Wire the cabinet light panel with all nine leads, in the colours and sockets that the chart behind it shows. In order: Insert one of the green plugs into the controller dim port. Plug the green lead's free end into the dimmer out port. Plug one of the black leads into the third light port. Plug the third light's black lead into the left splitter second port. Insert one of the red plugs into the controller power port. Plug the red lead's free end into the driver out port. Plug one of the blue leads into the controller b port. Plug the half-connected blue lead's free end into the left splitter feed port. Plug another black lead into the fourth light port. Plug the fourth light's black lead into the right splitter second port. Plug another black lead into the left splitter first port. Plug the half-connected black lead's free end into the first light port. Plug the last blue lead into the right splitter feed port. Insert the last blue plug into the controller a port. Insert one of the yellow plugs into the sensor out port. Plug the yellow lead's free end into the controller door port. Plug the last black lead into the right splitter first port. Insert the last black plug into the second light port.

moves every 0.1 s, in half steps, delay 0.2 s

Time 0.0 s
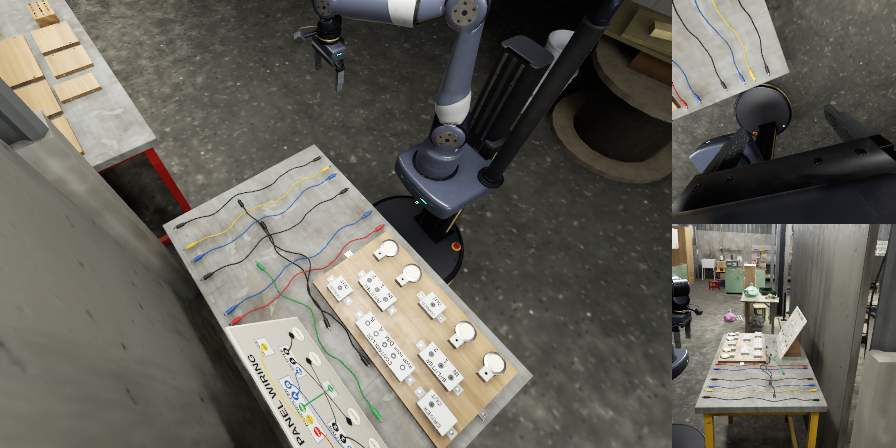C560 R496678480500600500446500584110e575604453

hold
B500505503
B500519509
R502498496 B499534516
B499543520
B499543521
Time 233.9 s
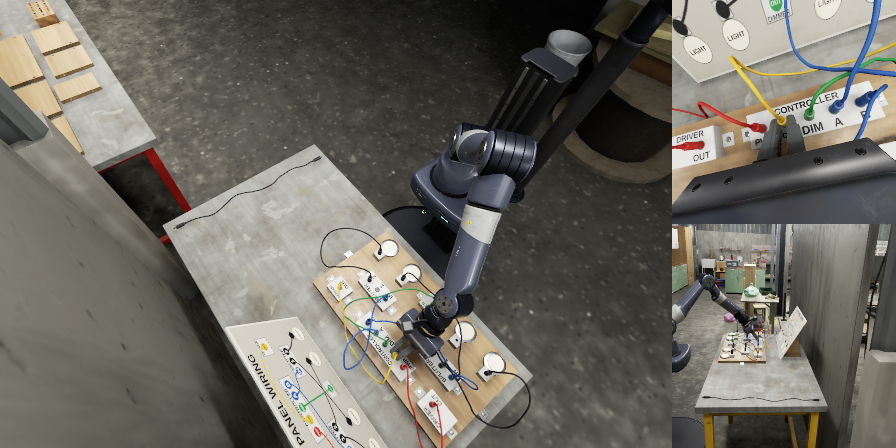C560 R543740285454582465440501580010e586633364

R499496503
hold
hold
hold
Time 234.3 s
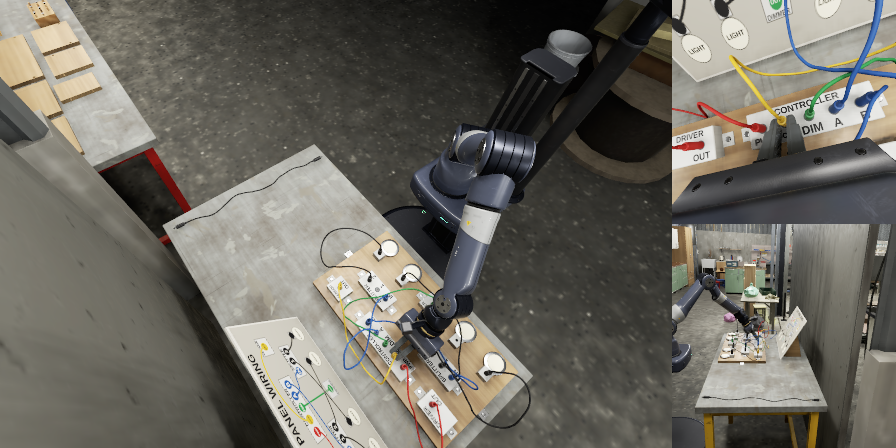C560 R543740285455582466440500580010e586633364

R499496503500500500512
hold
hold
hold
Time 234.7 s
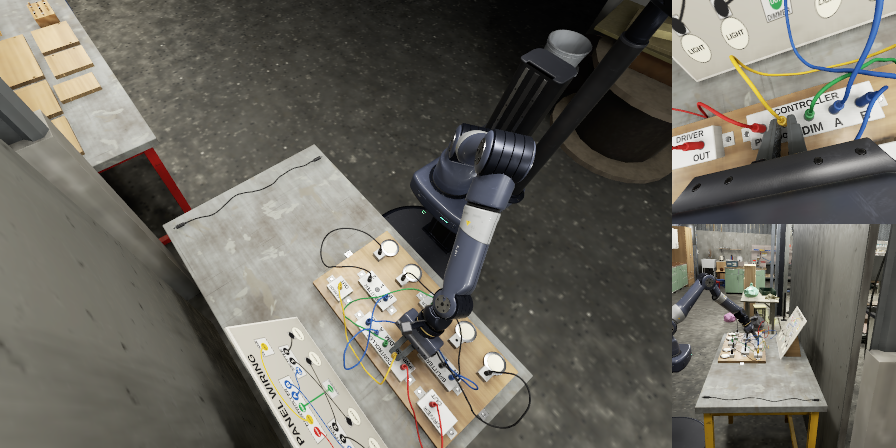C560 R543740285455583466440501580012e586632364

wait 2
R509478511
R517452518
R519424526501500497500
R513412539505502493500
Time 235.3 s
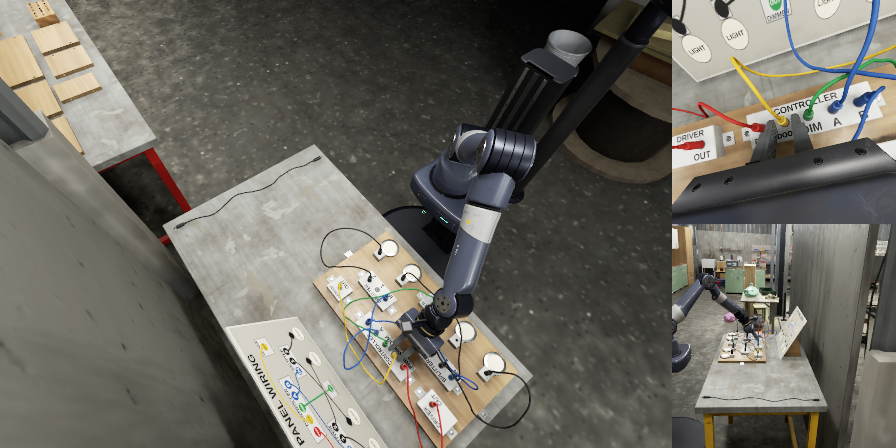C560 R544739286455583466440500580022e586631365

R490422568509502488500
R469446596512500484509
R455468615512500484500
R453484623512500481500
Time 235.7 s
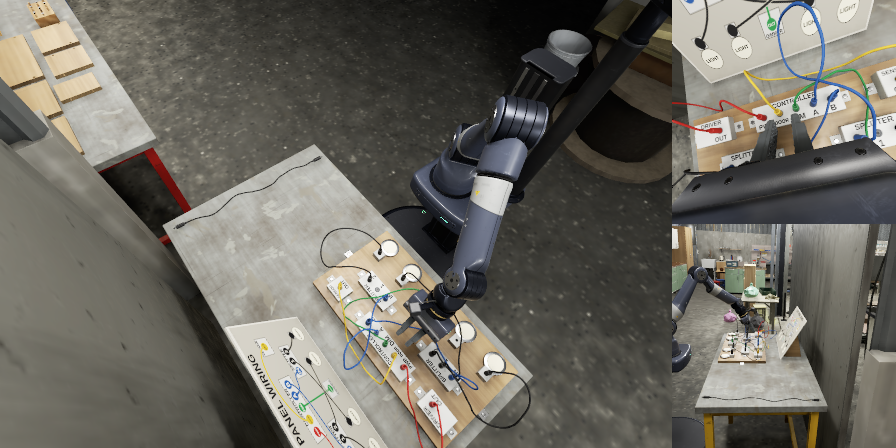C560 R545722294459586469440501580022e589620378

R453494628516502479500
R452498626516502479500
R452500626518502478500
R454500625517502477500
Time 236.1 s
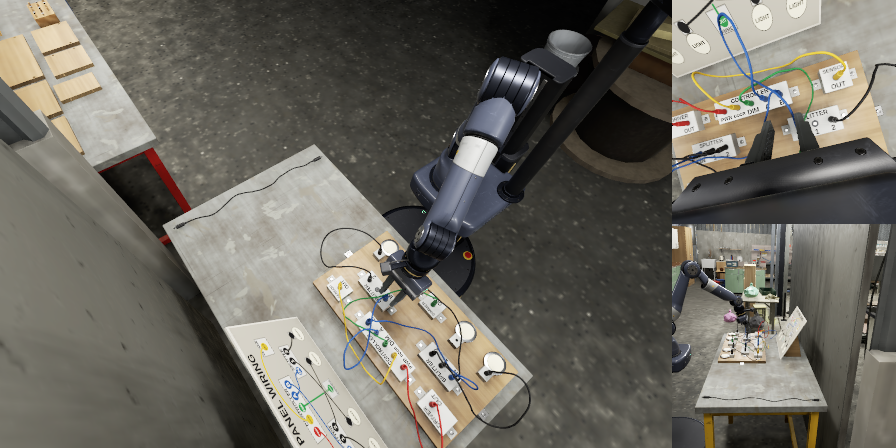C560 R536717320471593477441501580031e585612393

R454500625518500476500
R452500626518500476500
R451500624520502475500
R452500626520502475500
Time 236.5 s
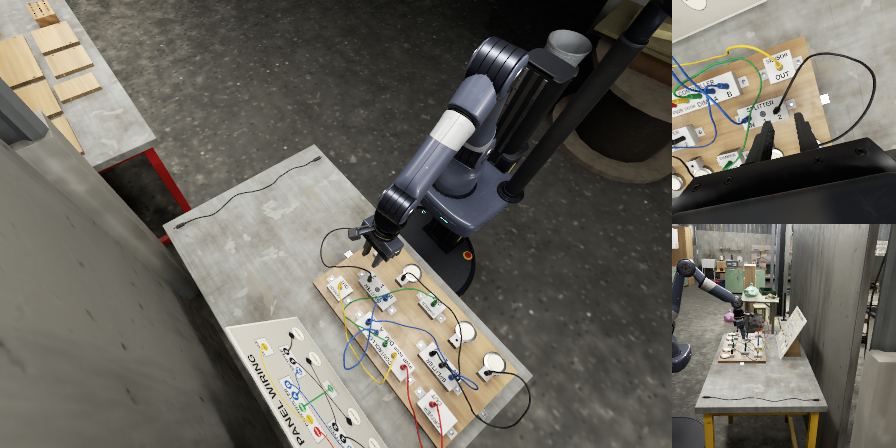C560 R525717346488599489441502581031e580610403

R452500626520502475500
R452500626520502475500
R453502623522500474500
R451502624522500474500
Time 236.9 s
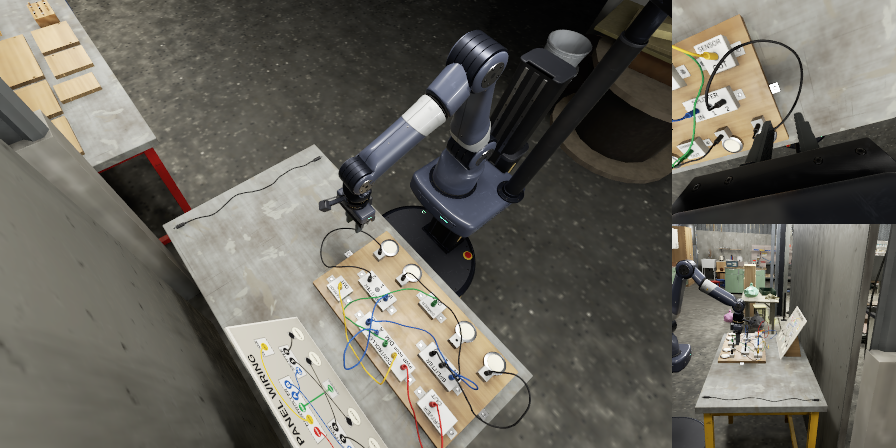C560 R515717373507600502442502582031e572611409

R449500625521502477500
R451500624519502478500
R452500626521500477500
R452502626519500478500
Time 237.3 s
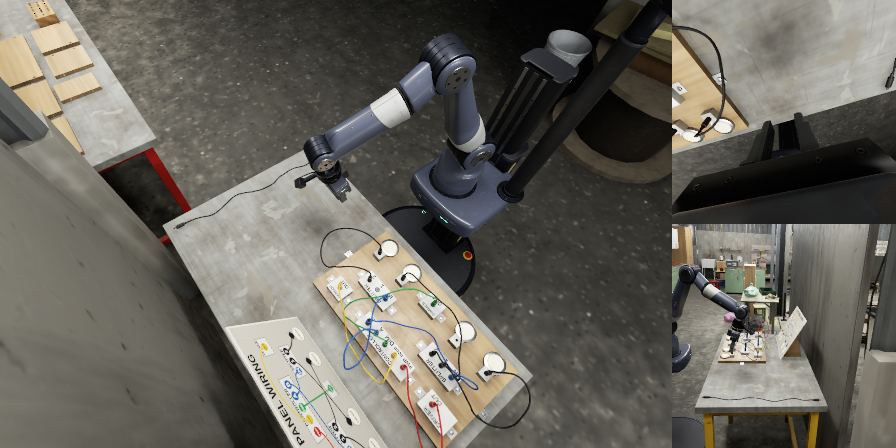C560 R506717396524596514443502582031e559617414

R452502626518500478500
R452506626518500478500
R453514623519502480500
R456528617517500481500
